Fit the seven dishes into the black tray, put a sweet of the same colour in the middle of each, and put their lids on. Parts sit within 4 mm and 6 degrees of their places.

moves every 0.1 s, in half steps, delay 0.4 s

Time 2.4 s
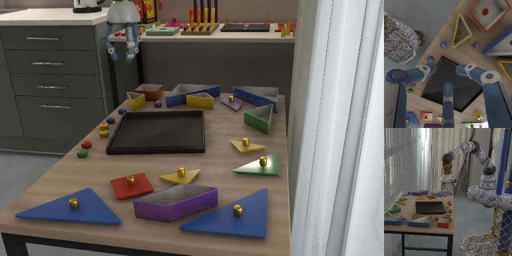C523 R450560514495600500599505490033t500472647i520512647m480512647e391478462

R516578528501526498500t500496503i509505505m491505505
R511568518501518498500t500498502
R505550510i507504503m493504503
R501528503503502499500
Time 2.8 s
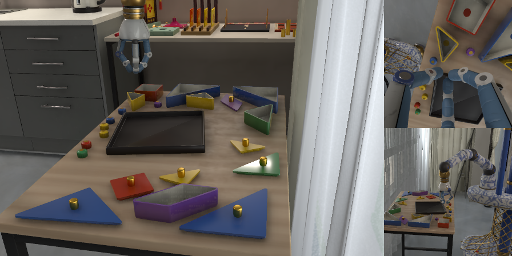C523 R455574523493600501592506463012t500482645i510506643m490506643e397493470

R500510500
R500500500500500500500
hold
hold
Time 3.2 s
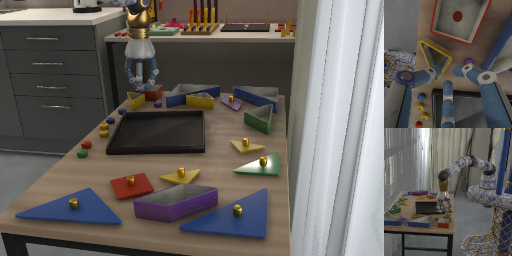C523 R457587526494600502588506453022t500480647i516509646m484509646e400504474

hold
hold
R499508497
R497518497
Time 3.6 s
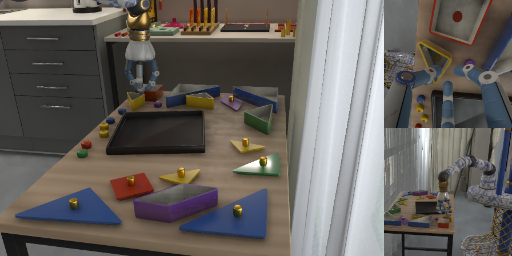C523 R457587526494600502588506453024t500480647i517510646m483510646e400505474

R496528499
R494534500501500498500
R493528502
R493516502
R497508501
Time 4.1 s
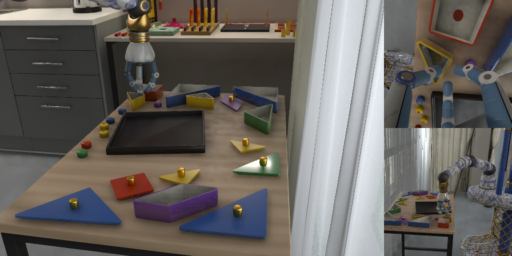C523 R456589526494600502588506453024t500480647i517510646m483510646e400505474

hold
hold
hold
Rt500516498i493496500m507496500
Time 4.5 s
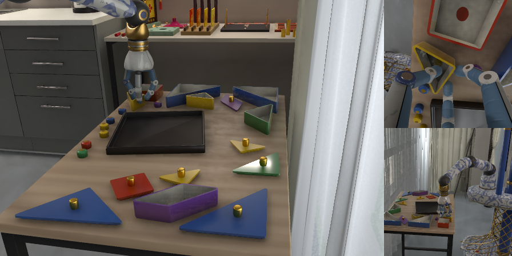C523 R455595526495600502588506453024t500480647i517510646m483510646e400505475

hold
hold
Rt500507498i496498500m504498500
Rt500509496i494496499m506496499
Rt500512493i492493497m508493497
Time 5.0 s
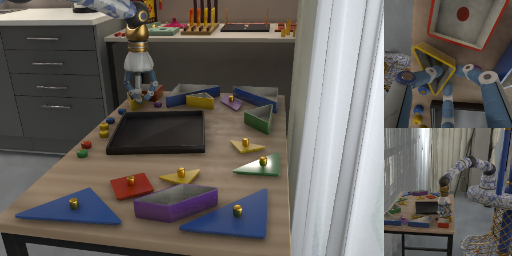C523 R455596526495600502588506453020t500483647i516509647m484509647e400506475

Rt500513492i491491496m509491496
Rt500514491i490489494m510489494
Rt500514491i490488492m510488492
Rt500515490i492487492m508487492
